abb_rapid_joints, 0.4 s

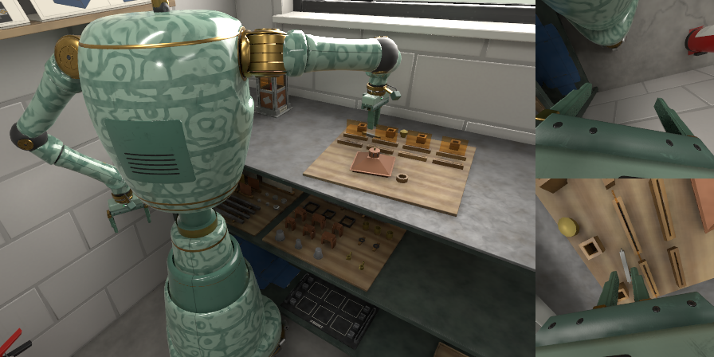R joints 78 67 -97 66 116 -80 -33, 452 -553 921, -1 0 -100, -82 57 0, 22. L joints -10 52 -55 96 33 -55 104, 131 324 646, 1 1 -100, -56 83 0, 110. Torso joints 402. Base. Camera -817 -393 1497, 82 16 -54, 16 -99 -6
T_ROB_R: MoveAbsJ [77.9,67.2,-96.6,66.5,115.6,-80.4,-33.2], vmax, fine, tool0;
T_ROB_R: g_MoveTo 22.1;
T_ROB_L: MoveAbsJ [-9.6,51.6,-54.8,96.5,33.2,-54.6,103.5], vmax, fine, tool0;
T_ROB_L: g_MoveTo 110.0;
Set_torso [402.4];
Set_base [0.0,0.0,0.0];

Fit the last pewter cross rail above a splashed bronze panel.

T_ROB_R: MoveAbsJ [77.3,66.9,-96.6,66.1,115.3,-79.6,-33.5], vmax, fine, tool0;
